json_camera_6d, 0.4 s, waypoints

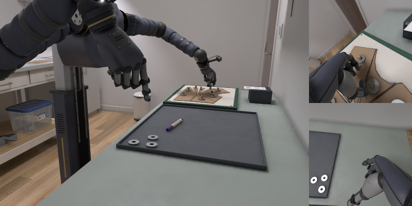R -59 -44 588, -8 67 74, 74 53 -41, 72, tips 15 -12 123, 15 106 124, 6 44 75, -10 40 66, -21 39 60. L 347 -95 1555, 10 98 17, -55 20 -81, 16, tips 17 -24 107, 17 -67 108, 6 -43 75, -10 -40 66, -21 -39 60. Base. Camera 363, 0 -97 -26
{"right": {"position": [-0.059, -0.044, 0.588], "rotation": [0.665, -0.514, 0.542, 0.742, 0.533, -0.406], "gripper": 0.072, "thumb": [0.015, -0.012, 0.123], "index": [0.015, 0.106, 0.124], "middle": [0.006, 0.044, 0.075], "ring": [-0.010, 0.040, 0.066], "little": [-0.021, 0.039, 0.060]}, "left": {"position": [0.347, -0.095, 1.555], "rotation": [0.827, 0.012, -0.562, -0.553, 0.198, -0.809], "gripper": 0.016, "thumb": [0.017, -0.024, 0.107], "index": [0.017, -0.067, 0.108], "middle": [0.006, -0.043, 0.075], "ring": [-0.010, -0.040, 0.066], "little": [-0.021, -0.039, 0.060]}, "base": [0.000, 0.000, 0.000]}

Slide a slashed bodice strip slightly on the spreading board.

{"right": {"position": [-0.060, -0.044, 0.588], "rotation": [0.665, -0.514, 0.542, 0.742, 0.533, -0.406], "gripper": 0.072, "thumb": [0.015, -0.012, 0.123], "index": [0.015, 0.106, 0.124], "middle": [0.006, 0.043, 0.075], "ring": [-0.010, 0.040, 0.066], "little": [-0.021, 0.039, 0.060]}, "left": {"position": [0.354, -0.111, 1.612], "rotation": [0.956, 0.014, -0.292, -0.287, 0.229, -0.930], "gripper": 0.012, "thumb": [0.017, -0.027, 0.106], "index": [0.018, -0.062, 0.107], "middle": [0.006, -0.043, 0.073], "ring": [-0.010, -0.040, 0.065], "little": [-0.021, -0.039, 0.059]}, "base": [0.000, 0.000, 0.000]}
